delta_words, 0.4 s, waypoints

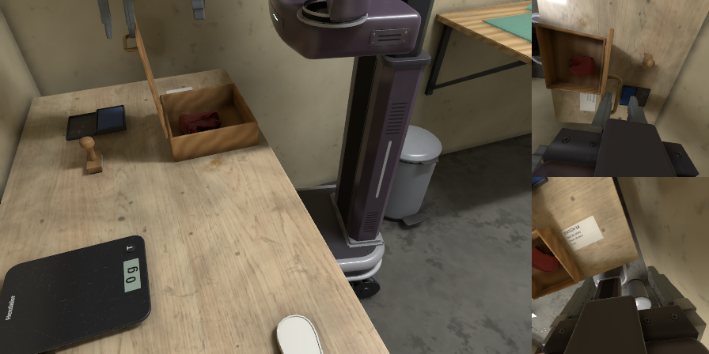R -189 312 1071, 0 100 0, -11 0 99, 94. L -290 250 733, -10 99 -3, -94 -11 -32, 31. Base. Camera 519, -1 66 75, 100 2 0

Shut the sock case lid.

L right 20 away 7 tipaway 2 tipright 6
